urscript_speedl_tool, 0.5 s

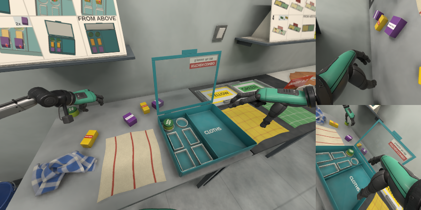R 328 279 270, -20 97 16, -74 -25 63, 96, tips 15 -12 123, 23 106 124, 6 106 125, -10 40 66, -21 39 60. L -349 381 428, -25 88 41, -74 10 -66, 59, tips 15 -9 124, 23 -84 125, 6 -84 125, -10 -41 66, -22 -39 60. Base. Head 0 33. Camera 490, 0 66 76, 100 0 0

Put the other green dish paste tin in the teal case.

speedl(in_tool([0.000, 0.000, 0.000, 0.00, 0.00, 0.00]), a=5) # right
rq_move(0) # right
set_thumb([0.000, 0.000, 0.000]) # right
set_index([0.000, 0.000, 0.000]) # right
set_middle([0.000, 0.000, 0.000]) # right
set_ring([0.000, 0.000, 0.000]) # right
set_little([0.000, 0.000, 0.000]) # right
speedl(in_tool([-0.162, 0.133, 0.091, 0.05, 0.00, 0.05]), a=5) # left
rq_move(96) # left
set_thumb([0.000, 0.000, 0.000]) # left
set_index([0.000, 0.000, 0.000]) # left
set_middle([0.000, 0.000, 0.000]) # left
set_ring([0.000, 0.000, 0.000]) # left
set_little([0.000, 0.000, 0.000]) # left
set_base([0.000, 0.000, 0.000])
set_head([0.00, 0.00])
